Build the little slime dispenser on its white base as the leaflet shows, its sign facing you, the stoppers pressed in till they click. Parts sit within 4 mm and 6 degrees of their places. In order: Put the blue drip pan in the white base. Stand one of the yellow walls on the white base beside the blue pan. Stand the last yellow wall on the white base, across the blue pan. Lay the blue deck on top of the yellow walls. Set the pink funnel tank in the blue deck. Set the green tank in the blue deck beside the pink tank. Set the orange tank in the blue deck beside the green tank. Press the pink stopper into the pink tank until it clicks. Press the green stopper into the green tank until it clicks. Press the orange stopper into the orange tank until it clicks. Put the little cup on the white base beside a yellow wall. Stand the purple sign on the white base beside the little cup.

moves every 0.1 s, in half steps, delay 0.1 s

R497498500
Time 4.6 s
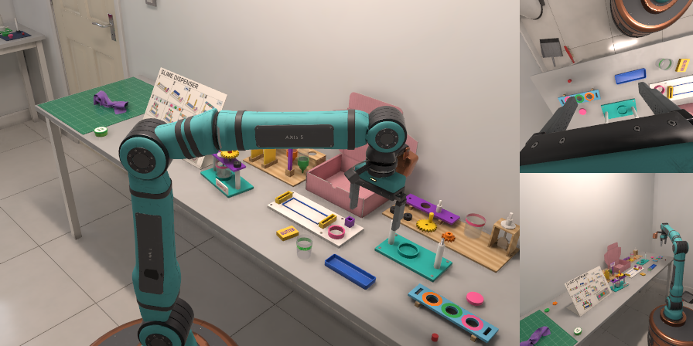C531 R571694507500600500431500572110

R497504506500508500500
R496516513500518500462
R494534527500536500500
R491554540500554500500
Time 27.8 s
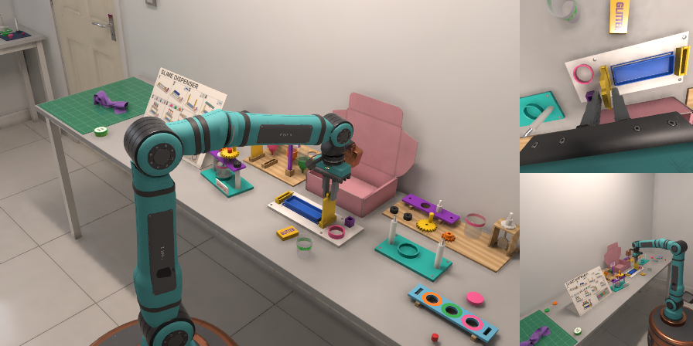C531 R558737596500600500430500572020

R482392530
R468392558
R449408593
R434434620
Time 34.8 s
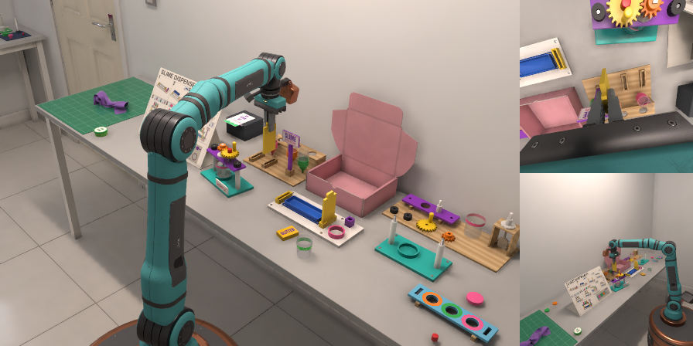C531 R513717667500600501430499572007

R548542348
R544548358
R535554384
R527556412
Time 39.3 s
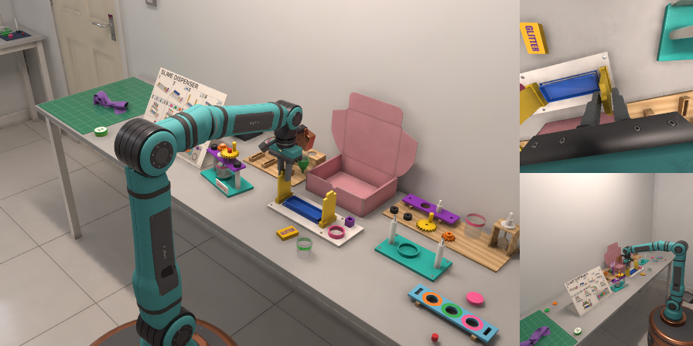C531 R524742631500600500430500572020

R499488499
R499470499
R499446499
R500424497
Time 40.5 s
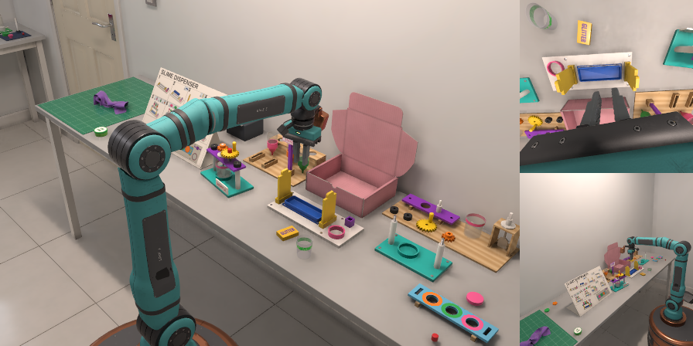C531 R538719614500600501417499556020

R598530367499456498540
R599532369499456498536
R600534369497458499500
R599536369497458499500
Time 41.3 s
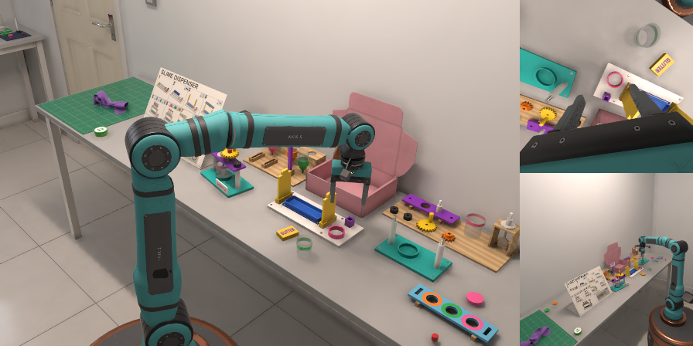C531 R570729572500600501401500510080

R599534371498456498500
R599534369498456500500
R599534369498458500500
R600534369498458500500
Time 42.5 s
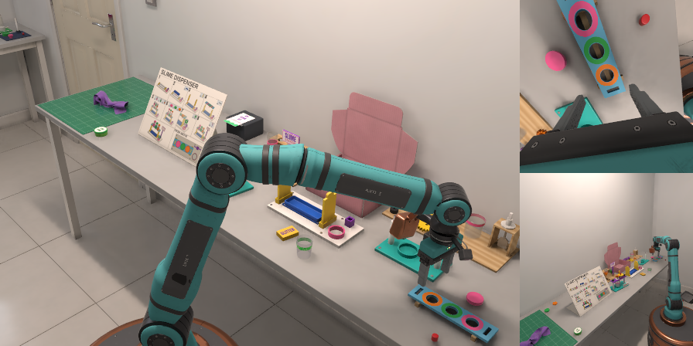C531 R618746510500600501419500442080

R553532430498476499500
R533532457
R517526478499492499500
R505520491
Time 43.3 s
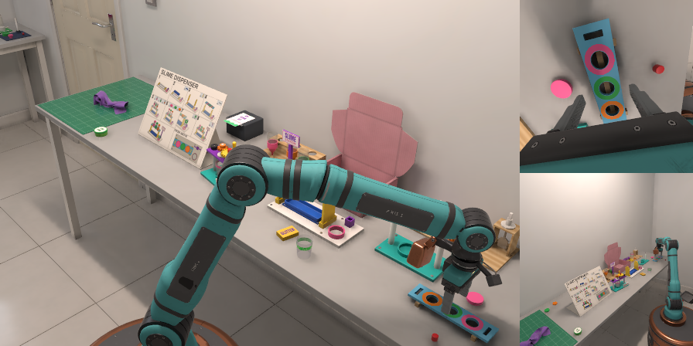C531 R628754498500600500427500431080

hold
hold
hold
R496496502
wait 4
R497516500
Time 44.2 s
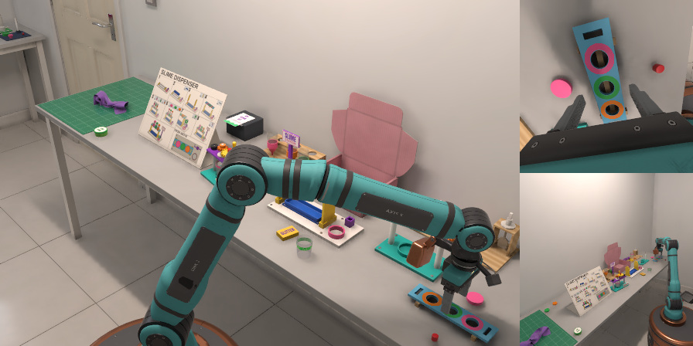C531 R628754498500600500427500431080

R496536502
R496550502
R496548502
R497534500
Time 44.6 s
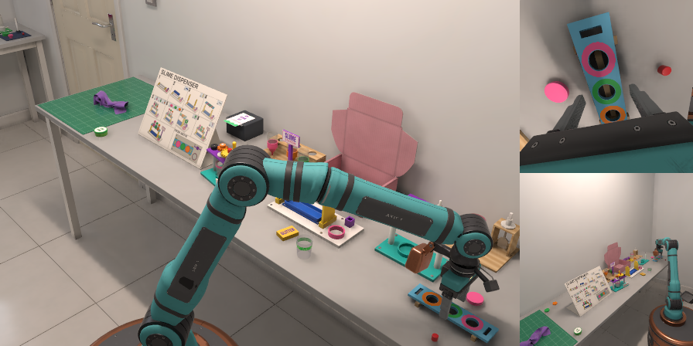C531 R627760498500600500427500431080

R497520500
hold
hold
hold
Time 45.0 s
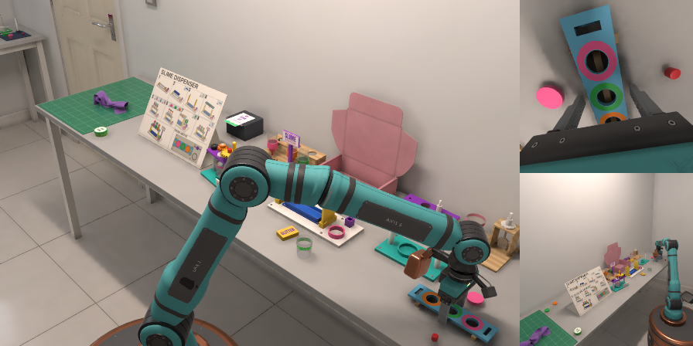C531 R627764498500600500427500431080

hold
R499496501500500500473
hold
hold
hold
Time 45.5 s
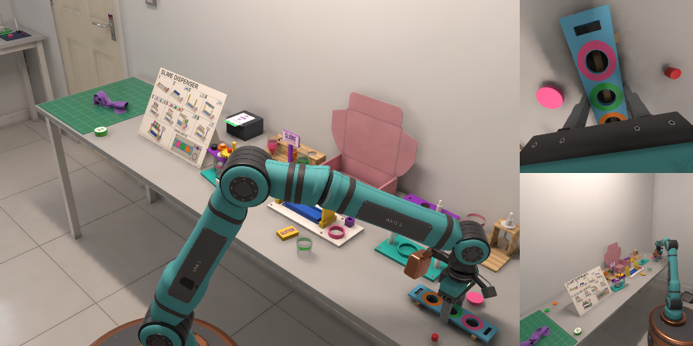C531 R627764498500600500427500431057

R497486500
R496464502500502500494
R482438513500512500500
R460412534500528500500
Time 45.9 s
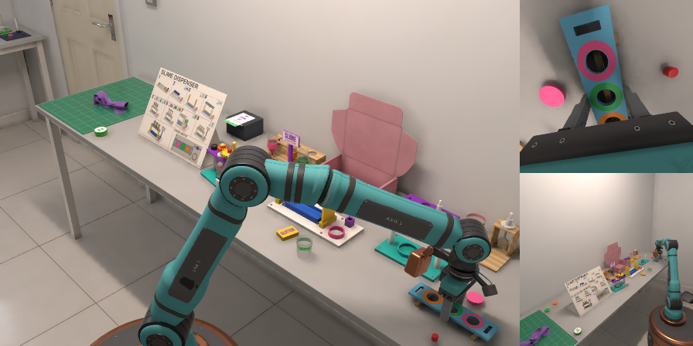C531 R627762498500600500427500432057

R434404557499546499500
R411408577500562500500
R399422587500572500500
R393436592502576501500
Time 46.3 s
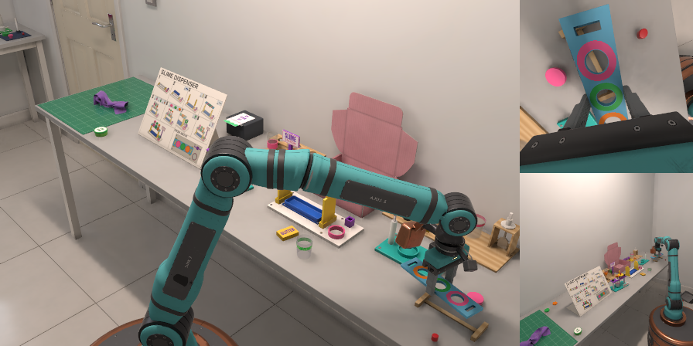C531 R617748507500600500412500453057

R392444593500578500500
R394448595500578500500
R393450595500578500500
R395452596502578500500
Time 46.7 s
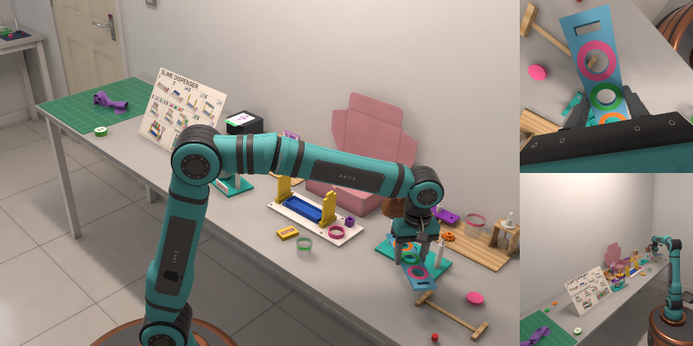C531 R600739523500600499400500495057

R399454597502578500500
R402456596502578500500
R405460598502578500500
R409464597500578500500
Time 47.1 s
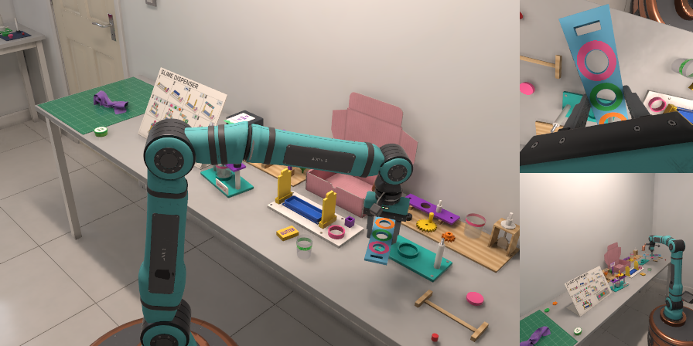C531 R584732538500600500408500538057

R414466599500578500500
R419468600500578500500
R424472601502578499500
R429476601503578500500
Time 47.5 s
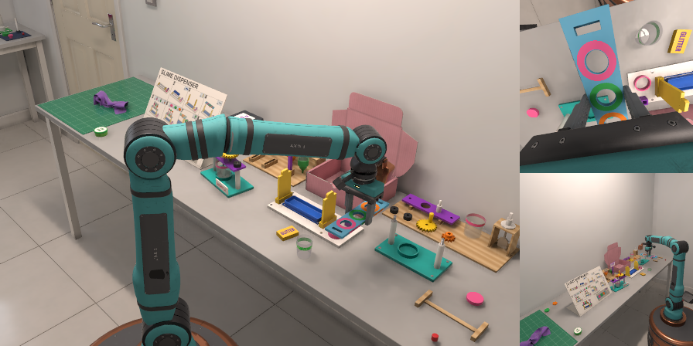C531 R571727555500600499433501574057

R432478602503578500500
R436482604502578501500
R439484604500578500500
R442488605500578500500
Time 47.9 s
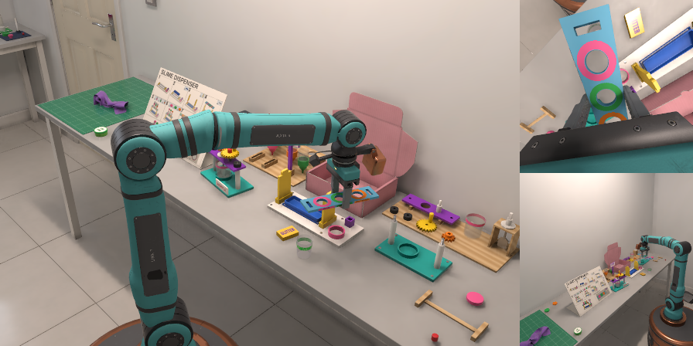C531 R560724571500600500471500596057

R447490604500578500500
R452492605502580500500
R452494605502580500500
R453496605502580500500
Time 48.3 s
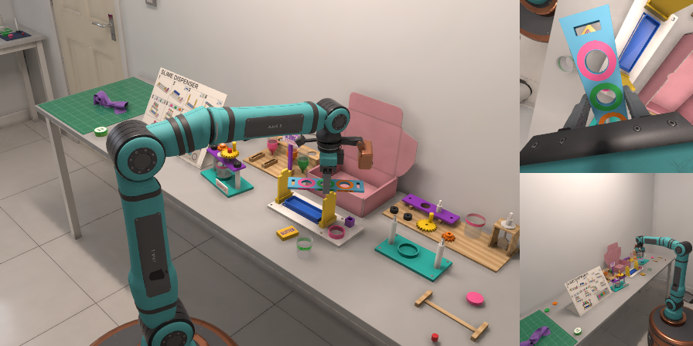C531 R552722588500600500515500599057

R452500604500576500500
R455508601501574502500
R461520588501566502500
R467534570501554502500
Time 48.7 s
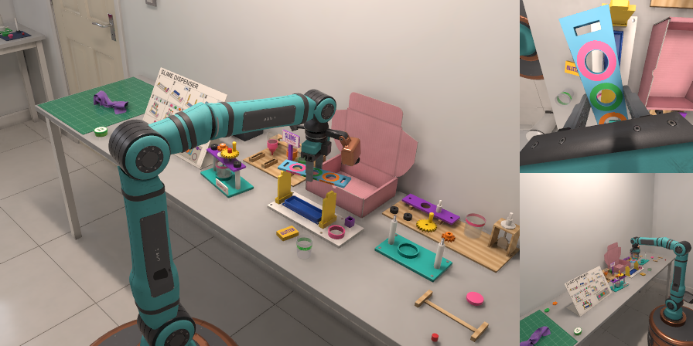C531 R545723605500600499555500584057

R475542548502536499500
R486542527502520499500
R494534511
R497522503
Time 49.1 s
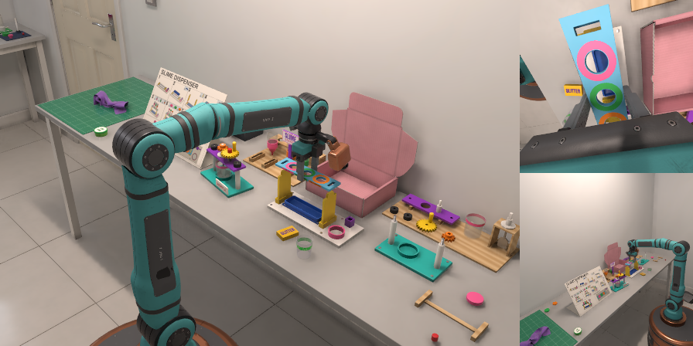C531 R541730613500600500571500571057

R497512500
hold
hold
hold
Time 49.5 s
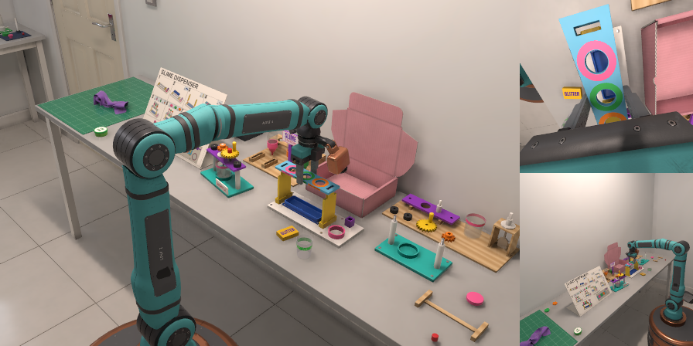C531 R541732613500600500571500570057

hold
hold
R500498497
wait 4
R499500499
R500504500
R500510500500502500500
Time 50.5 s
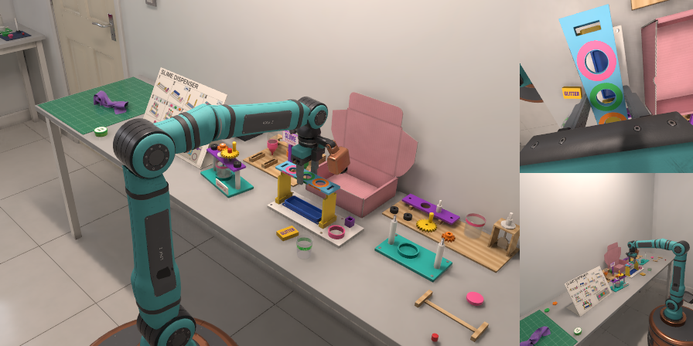C531 R541732613500600500571500570057

R500512500
R499514499
R499512499
R499512499
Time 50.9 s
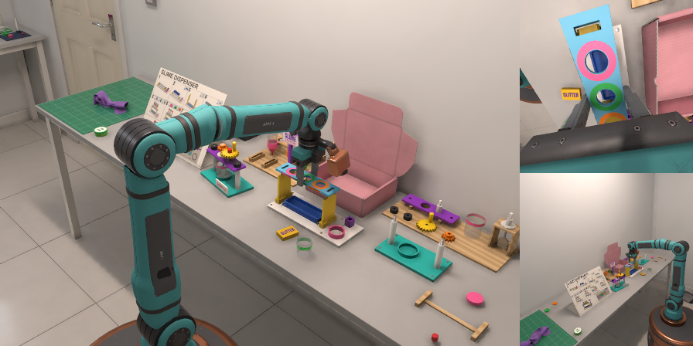C531 R541734613500600500572500570057

R499512499
R499512499
R497512500
R497512500
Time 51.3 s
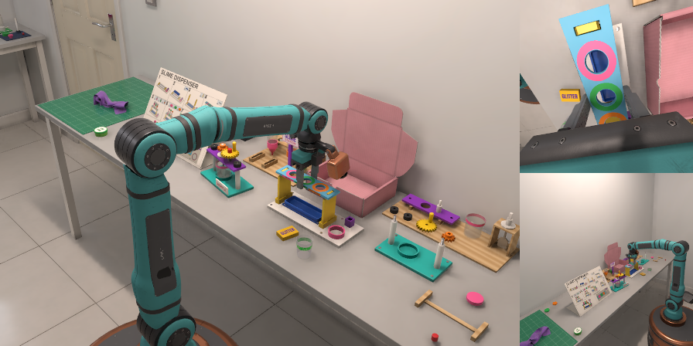C531 R541737613500600500572500570057

hold
R499504499
hold
hold
R499498499
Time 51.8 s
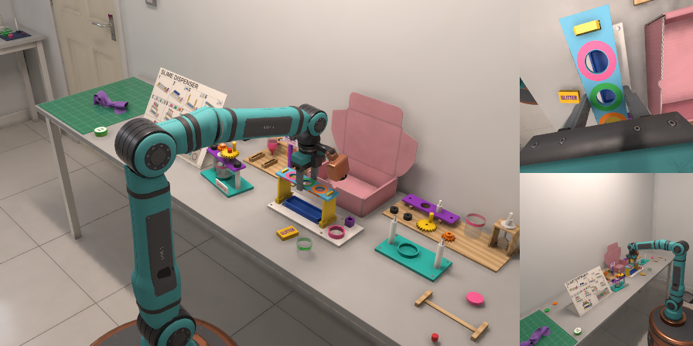C531 R541738613500600500572500570057

hold
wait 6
R499498499500500500513
hold
R499500499
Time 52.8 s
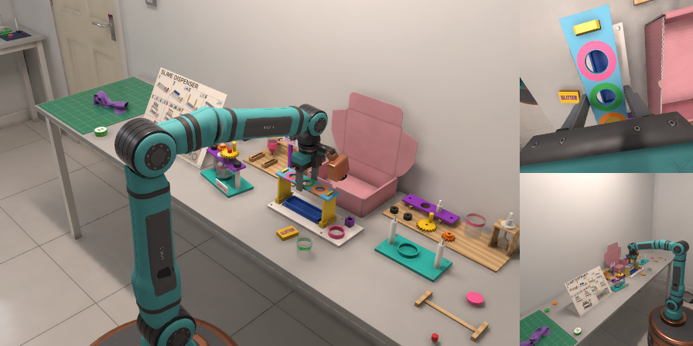C531 R541738613500600500572500570070

hold
hold
hold
R499494499
R499478499
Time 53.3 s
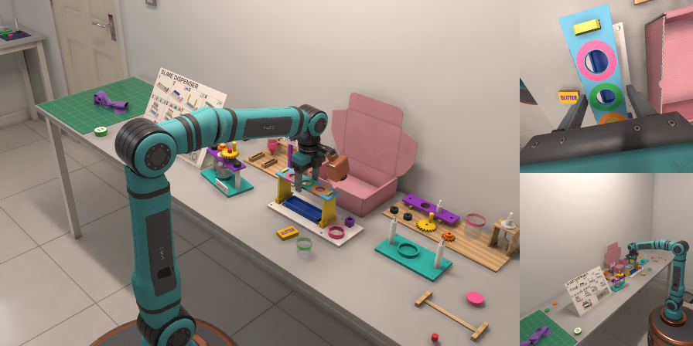C531 R541739613500600500572500570070

R497456503
R493428518500496500500
R486408543500492500500
R478406579500484500500
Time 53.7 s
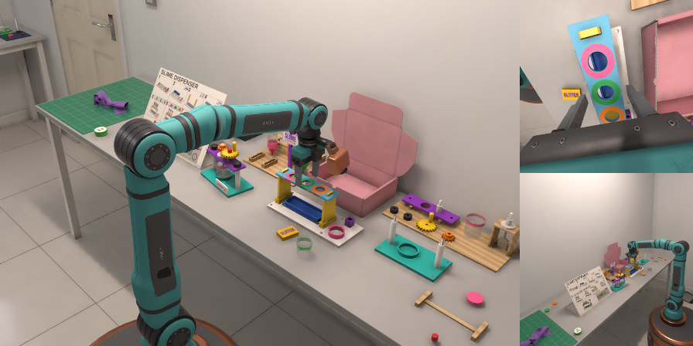C531 R541732615500600500571500570070

R470414612500478500500
R463430638500474500500
R459444652500470500488
R456460658501470502500
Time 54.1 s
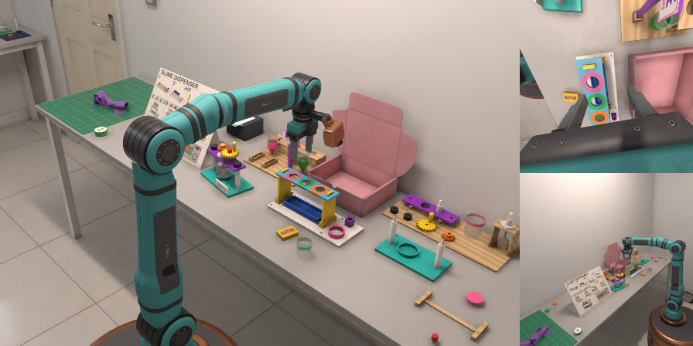C531 R537718632501600500562500578070

R456470661501470502500
R456482662501470502500
R456492663501468502500
R455504662503468501500
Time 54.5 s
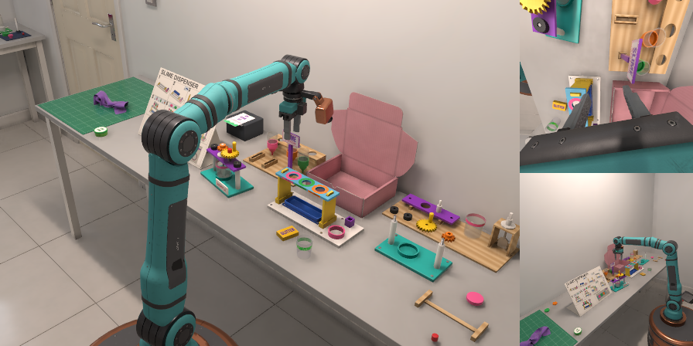C531 R530713658500600499548500588058

R455514662503468501500
R456526659503470501500
R458536657501470502500
R460546650501472502500
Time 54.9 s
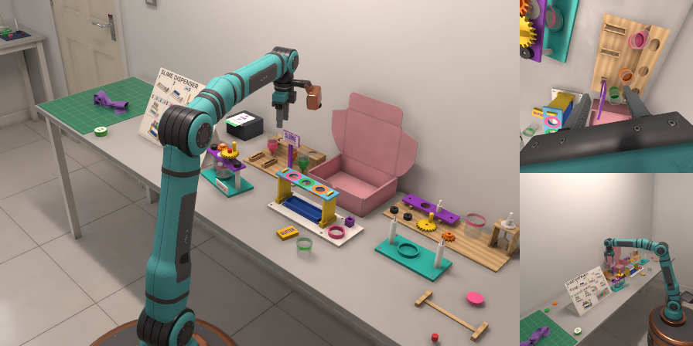C531 R523716685500600500532500595058

R462554642502474499500
R468560614502478499500
R476562583502484500500
R487556549
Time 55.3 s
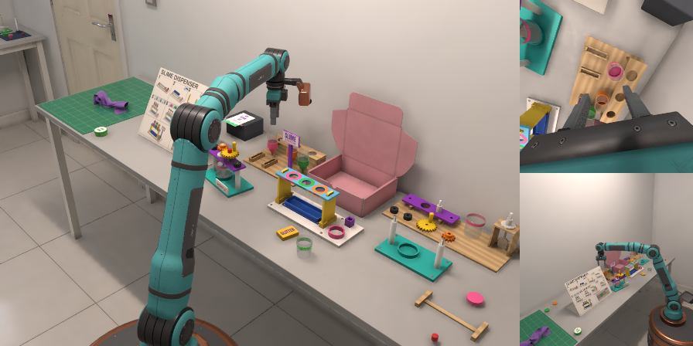C531 R517725707500600499518501598058

R494548525502496502500
R497532509
R500520500
hold
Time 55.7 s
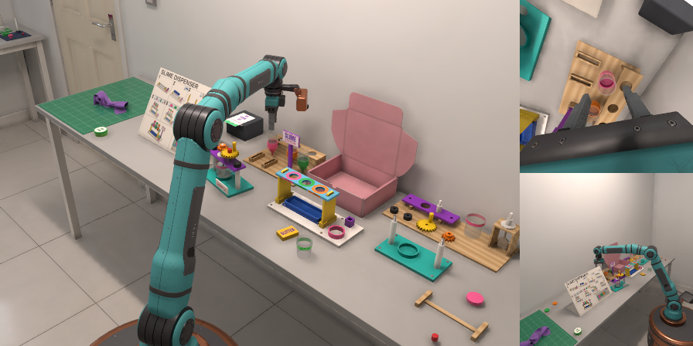C531 R516733712500600500515500599058

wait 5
R499496496
R501496496
hold
hold
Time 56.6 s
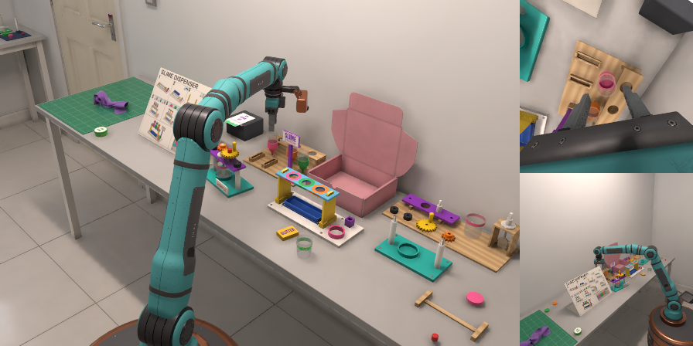C531 R516734712500600500515500599058

hold
R500518498
R500538498
R500560498
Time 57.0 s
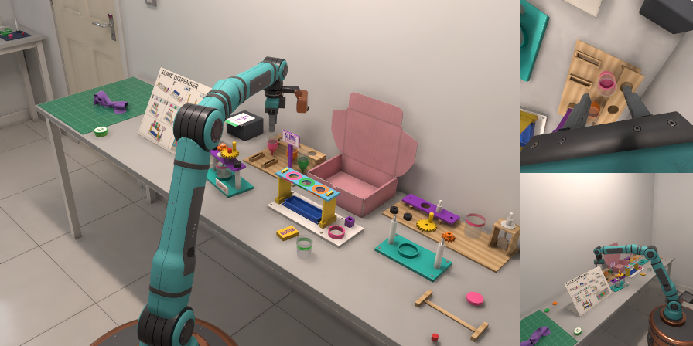C531 R516735712500600500515500599058

R500566498
R500558498
R500546498
R500528498
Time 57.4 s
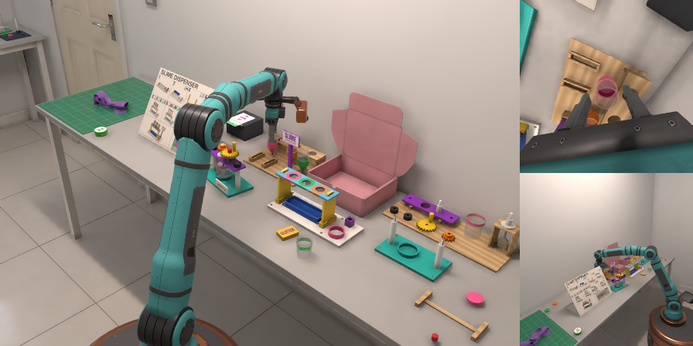C531 R516745712500600500515500599058

R499516496
hold
hold
hold
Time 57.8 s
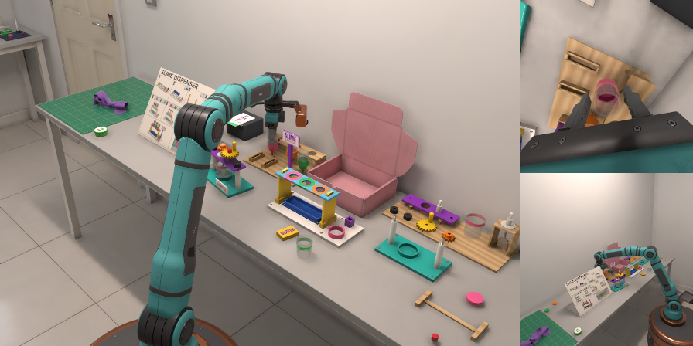C531 R516748712500600500515500599058

R500498498500500500480
hold
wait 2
R500494498
R501476496500500500495
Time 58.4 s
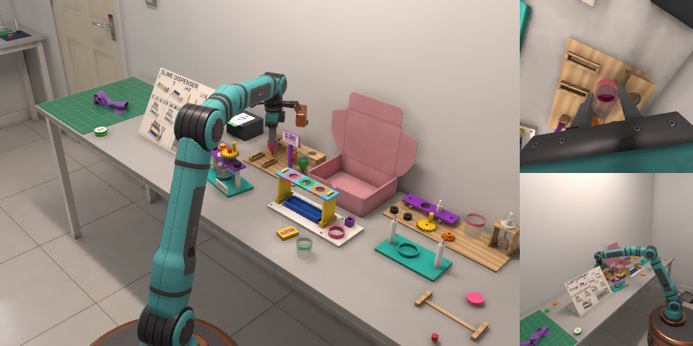C531 R516749712500600500515500599042

R500454490500498500500
R495428466500496500500
R491414439500494500500
R484416401500490500500
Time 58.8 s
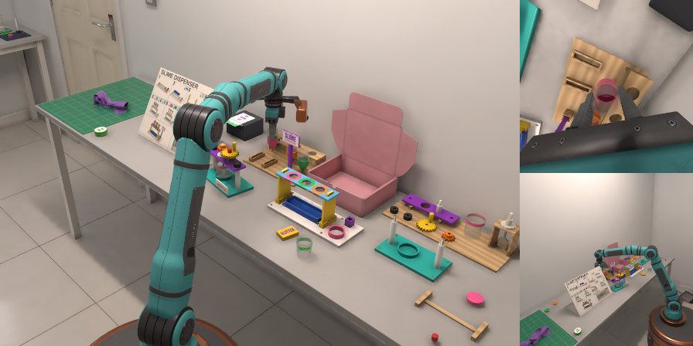C531 R516742710500600500514500599041

R481424373500488500500
R478442354500484500500
R476454346500484500500
R477462341500484500500
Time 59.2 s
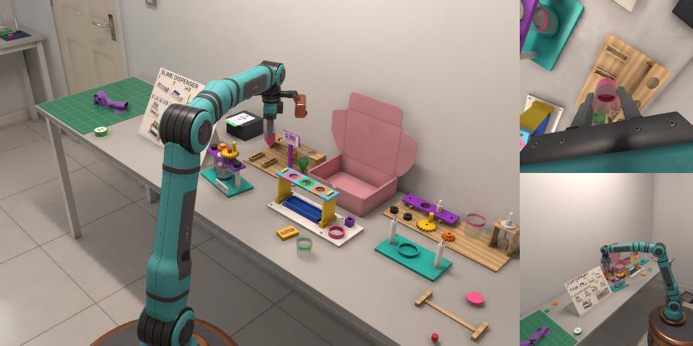C531 R513730690500600500507500600041

R477464341500484500500
R482462341500482500500
R488460340498480500500
R500456342498478498500
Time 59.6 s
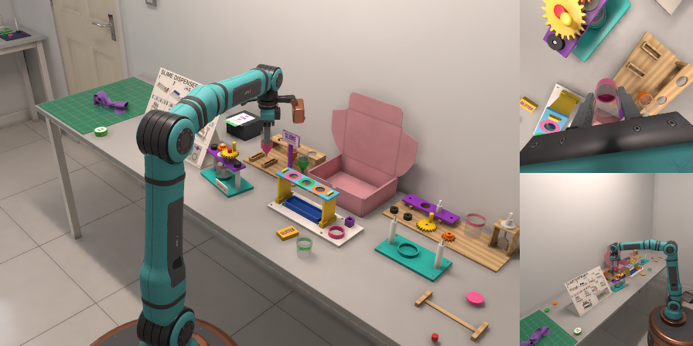C531 R509725665500600501497499600041

R512452344498476498500
R533448356500474500500
R554442369500472500500
R581442391498468500500
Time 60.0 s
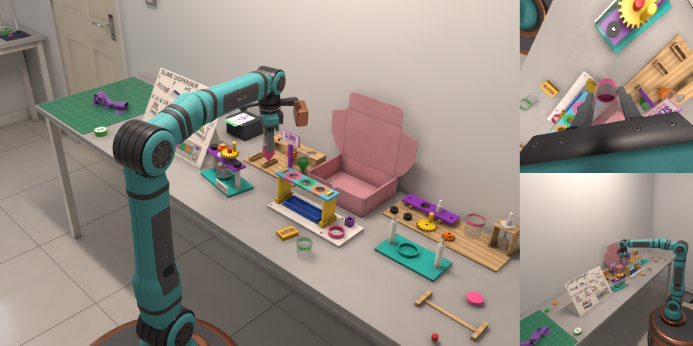C531 R512717640500600501484499599041

R598448412498468500500
R595472436498472500500
R580500454498478499500
R550532470499486497500
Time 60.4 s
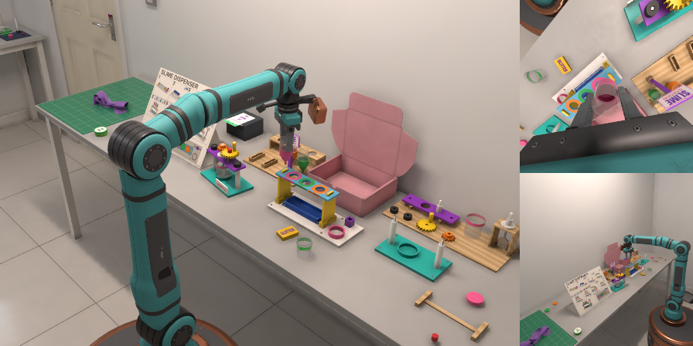C531 R526710626499600500467500594041

R525552484501492498500
R509554493
R503544499
R500528500
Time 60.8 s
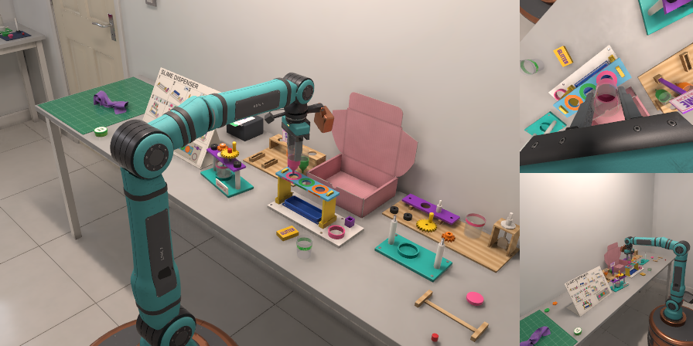C531 R531718623500600500463500593041

R498516499
hold
hold
hold
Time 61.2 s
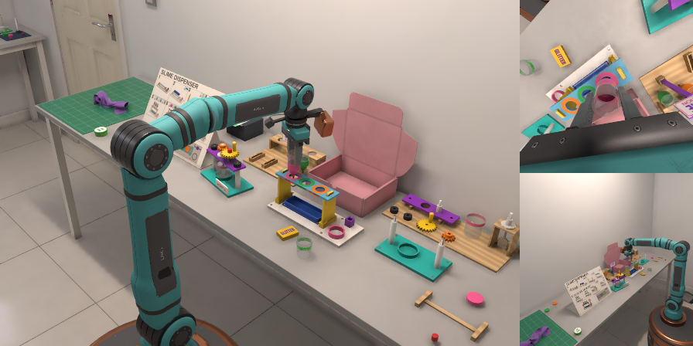C531 R531721623500600500463500593041

hold
hold
hold
R498500499
R497500501
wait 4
R498502499
R500506500
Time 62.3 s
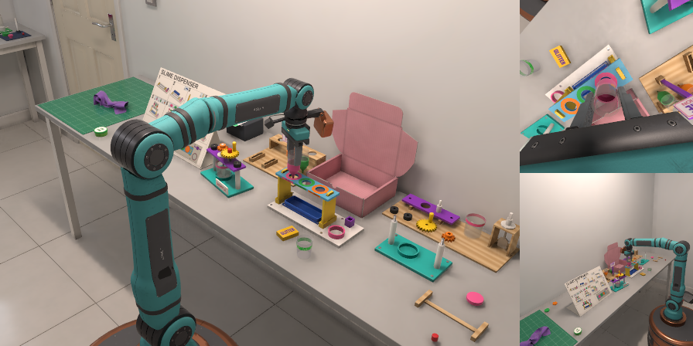C531 R531722624500600500463500593041

R500510500
R500512500
R498514499
R499514497
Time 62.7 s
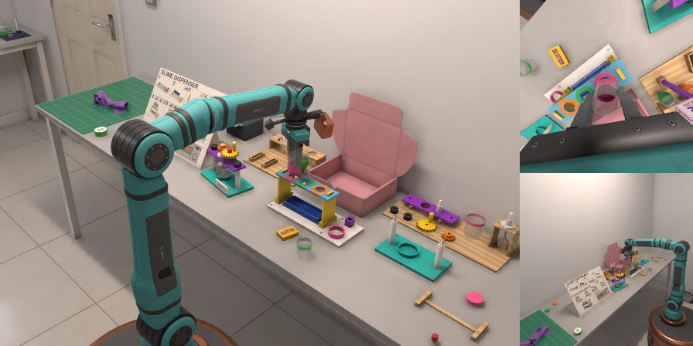C531 R531723624500600500463500593041

R499514497
R499512497
R498512499
R498512499501500498500
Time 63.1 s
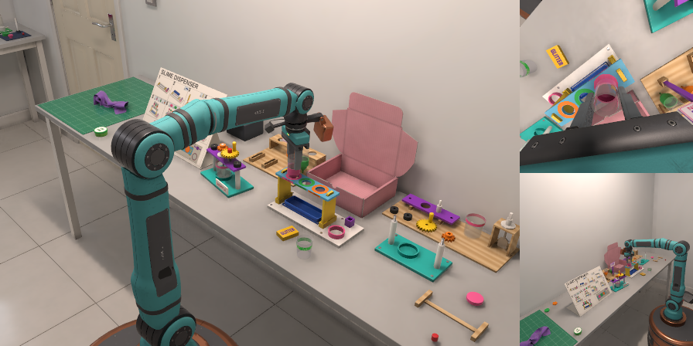C531 R531726624500600500463500593041

R498512499
R498512499
R498510499
hold
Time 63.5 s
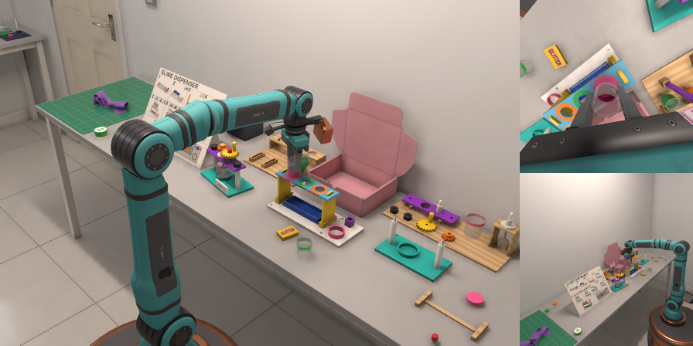C531 R531728624501600500463500593041

hold
R499500497500500500513
hold
hold
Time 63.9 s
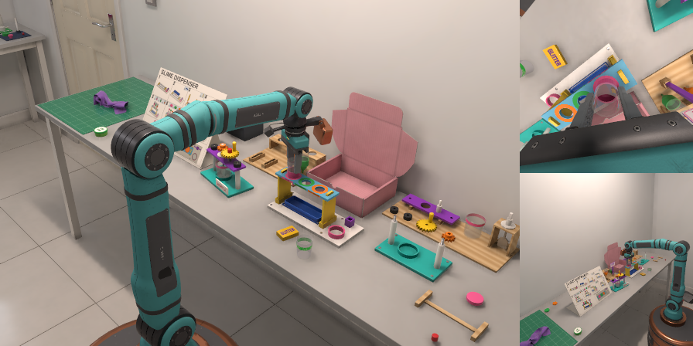C531 R531729624501600500463500593052

R498496499
hold
R498484499
R498468499
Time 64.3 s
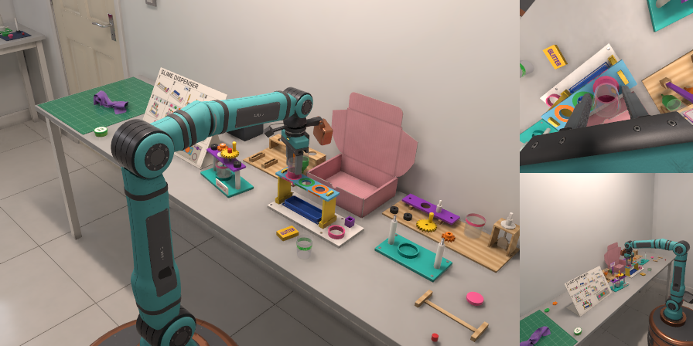C531 R531729624501600500463500593054

R498444499
R500428500
R507420514500494500500
R515420536500488500500
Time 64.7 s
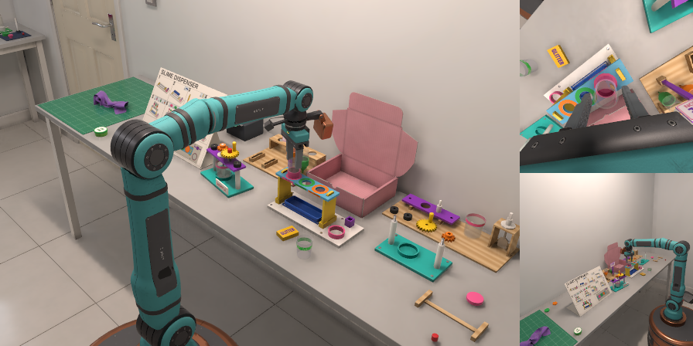C531 R531722624501600500463500593054

R531436571500478500500
R545456602499468502500
R556478626499460502500
R562496639499454502504
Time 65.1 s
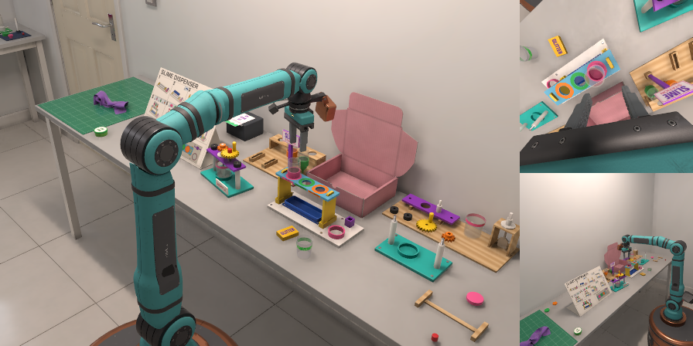C531 R535711633501600500454500589054

R558508644500454500500
R550516649500454500500
R531522637500462500500
R509528621500470500500
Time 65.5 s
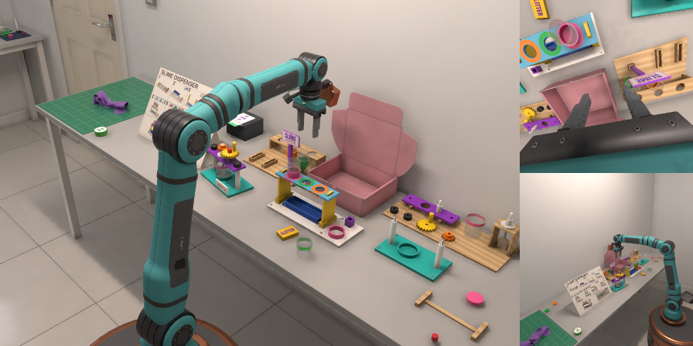C531 R545711656500600499433500574058

R489544595503480500500
R478564568503486500500
R480578544
R485582523
